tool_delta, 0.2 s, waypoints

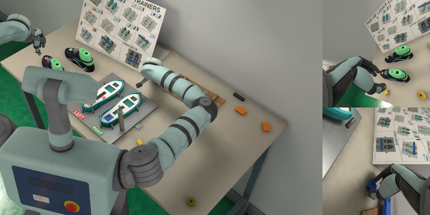R -9 1182 1135, 33 94 9, -28 0 96, 14, tips 13 20 105, 13 57 106, 5 37 63. L -460 983 1107, 0 100 -1, -4 -1 -100, 31, tips 13 -18 104, 18 -61 105, 3 -61 105. Base. Camera 1195, 1 77 64, 100 -1 0

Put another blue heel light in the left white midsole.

R500500500500500500497t500502500i500497500m500500500 L500500500t500500500i500500500m500500500 B500500500
